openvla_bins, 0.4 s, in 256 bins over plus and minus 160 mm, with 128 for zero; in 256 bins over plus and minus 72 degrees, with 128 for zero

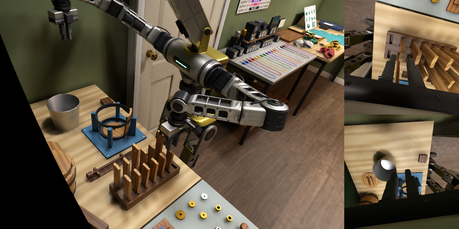R -476 -349 1083, -14 77 62, 58 -45 68, 16. L -2 118 925, -14 77 63, -72 36 -60, 25. Base. Camera 864, 14 -77 -62

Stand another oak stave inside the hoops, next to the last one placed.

128 128 128 128 128 128 38 126 136 134 128 128 128 57 128 128 128
